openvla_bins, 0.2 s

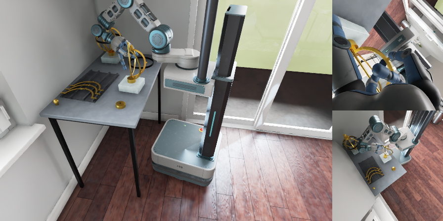R -198 -349 1266, 83 55 14, 50 -60 -62, 84, tips 0 -126 136, 16 0 157, 0 -23 99, -15 0 157. Base. Camera 1457, 2 -78 -62

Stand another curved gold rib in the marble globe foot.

128 133 133 125 125 126 133 128 128 128 128 128 128 128 128 128 128 128 128 128 128 128
